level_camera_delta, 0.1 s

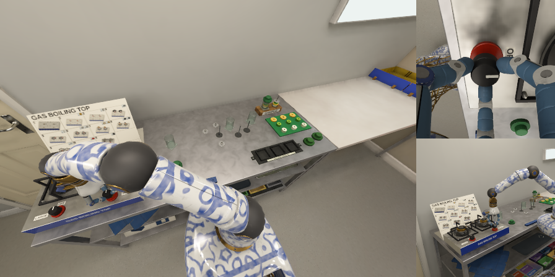R -439 614 201, 0 100 0, 25 0 97, 28, tips 0 -23 146, 20 11 146, -18 10 146. Base. Camera 1596, 0 77 64, 100 0 0

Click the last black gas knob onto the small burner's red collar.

R500501501499500501485t500512495i485492493m515492493 B500500500
